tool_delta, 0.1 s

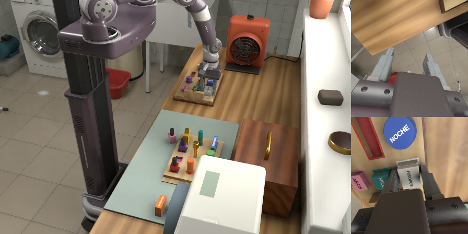R 158 827 1325, 0 100 1, 96 0 -28, 45. L 112 661 1697, 0 100 -1, -80 -1 -61, 60. Base. Camera 1722, 1 60 80, 100 -1 0

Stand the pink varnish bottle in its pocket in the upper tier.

R492499477500500504500 L500500500500500500500 B500500500
